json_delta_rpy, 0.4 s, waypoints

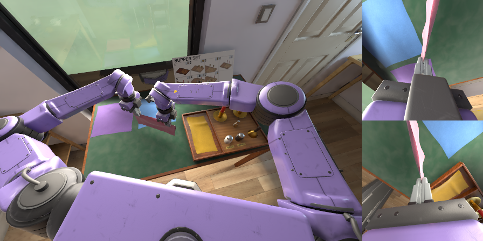R 415 130 162, 0 0 -100, 98 -20 0, 2. L 449 308 161, 0 -1 -100, -98 19 0, 2. Base. Head 10 58. Camera 118 12 689, 52 9 -85, 17 -99 0

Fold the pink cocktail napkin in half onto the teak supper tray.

{"right": {"position": {"x": 0.2, "y": 0.6, "z": 0.8}, "grip": 0.03}, "left": {"position": {"x": -0.2, "y": 0.1, "z": 0.0}, "grip": 0.03}, "base": {"forward": 0.0, "left": 0.0, "turn_left": 0.1}}
